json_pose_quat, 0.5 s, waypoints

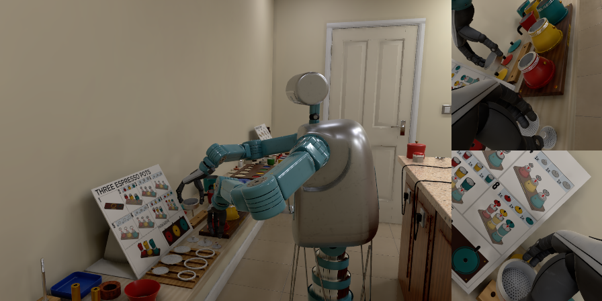R 562 62 114, 1 0 -100, 100 8 1, 71, tips 15 4 125, 23 90 126, 6 90 125. L 395 219 54, 0 0 -100, -71 70 0, 22, tips 16 -28 124, 24 -65 126, 6 -65 125. Base. Camera -18 1403 551, 30 -94 -16, -95 -31 0
{"right": {"position": [0.562, 0.062, 0.114], "rotation": [0.001, 0.679, 0.734, 0.004], "gripper": 0.071, "thumb": [0.015, 0.004, 0.125], "index": [0.023, 0.090, 0.126], "middle": [0.006, 0.090, 0.125]}, "left": {"position": [0.395, 0.219, 0.054], "rotation": [0.001, -0.385, 0.923, 0.000], "gripper": 0.022, "thumb": [0.016, -0.028, 0.124], "index": [0.024, -0.065, 0.126], "middle": [0.006, -0.065, 0.125]}, "base": [0.000, 0.000, 0.000]}

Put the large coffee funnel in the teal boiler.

{"right": {"position": [0.517, -0.030, 0.177], "rotation": [0.000, 0.641, 0.768, 0.001], "gripper": 0.070, "thumb": [0.015, 0.005, 0.125], "middle": [0.006, 0.090, 0.126]}, "left": {"middle": [0.006, -0.066, 0.125]}}
